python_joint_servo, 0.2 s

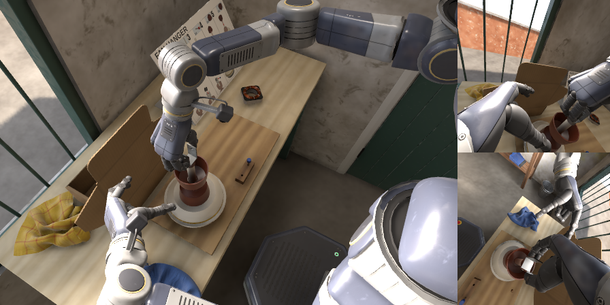R joints -2 79 -78 63 81 -80 -22, 480 98 306, -3 -34 -94, 8 94 -34, 30, tips 15 24 124, 24 68 125, 7 69 125, -10 41 57, -22 41 52. L joints 74 32 -58 92 80 -72 9, 499 226 302, 1 -82 -57, -100 -1 0, 96, tips 15 12 123, 24 -105 124, 6 -106 126, -10 -40 66, -22 -39 60. Torso joints 704. Base. Camera 229 390 910, 24 -48 -84, -87 -48 3
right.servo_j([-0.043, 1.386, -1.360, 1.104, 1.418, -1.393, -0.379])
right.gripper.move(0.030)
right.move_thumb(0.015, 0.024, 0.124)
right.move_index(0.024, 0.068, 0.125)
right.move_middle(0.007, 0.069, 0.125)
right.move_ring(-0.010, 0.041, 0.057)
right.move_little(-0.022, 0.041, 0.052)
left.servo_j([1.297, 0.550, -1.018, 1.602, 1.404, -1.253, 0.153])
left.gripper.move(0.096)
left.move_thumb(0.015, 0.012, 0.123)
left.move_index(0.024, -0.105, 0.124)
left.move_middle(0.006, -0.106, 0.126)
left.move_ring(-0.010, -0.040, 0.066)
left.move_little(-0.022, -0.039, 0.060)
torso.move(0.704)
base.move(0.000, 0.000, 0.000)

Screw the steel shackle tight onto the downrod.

right.servo_j([-0.016, 1.390, -1.392, 1.185, 1.295, -1.370, 0.132])
right.gripper.move(0.015)
right.move_thumb(0.017, 0.045, 0.118)
right.move_index(0.023, 0.057, 0.122)
right.move_middle(0.006, 0.058, 0.121)
right.move_ring(-0.010, 0.042, 0.056)
right.move_little(-0.021, 0.041, 0.052)
left.move_thumb(0.015, 0.011, 0.123)
left.move_index(0.024, -0.106, 0.125)
left.move_ring(-0.010, -0.040, 0.065)
left.move_little(-0.021, -0.039, 0.059)
